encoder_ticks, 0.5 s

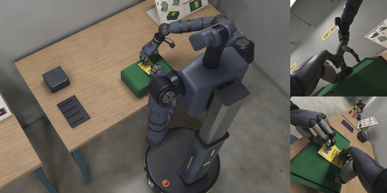R joints 66 24 -89 86 90 -51 -41, 482 18 881, 1 -4 -100, -9 100 -4, 61, tips 15 9 124, 21 87 125, 4 83 124, -13 84 122, -27 87 109. L joints -15 12 -51 101 67 59 -76, 405 42 895, 90 9 -42, -42 1 -91, 19, tips 16 -28 124, 24 -61 125, 6 -61 125, -10 -41 64, -22 -39 58. Torso joints 766. Base. Camera -546 718 2502, 43 -29 -86, -50 -86 4
2800,2320,1035,3026,3076,1463,1583,61,15,9,124,21,87,125,4,83,124,-13,84,122,-27,87,109,1880,2190,1473,3192,2809,2723,1187,19,16,-28,124,24,-61,125,6,-61,125,-10,-41,64,-22,-39,58,766,0,0,2048

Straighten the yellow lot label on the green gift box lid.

2799,2312,1026,3014,3070,1458,1586,66,15,9,124,21,87,126,3,91,127,-13,84,122,-27,86,109,1863,2199,1451,3203,2800,2746,1183,15,15,-31,124,24,-61,125,6,-61,125,-10,-41,65,-21,-39,59,765,0,0,2048
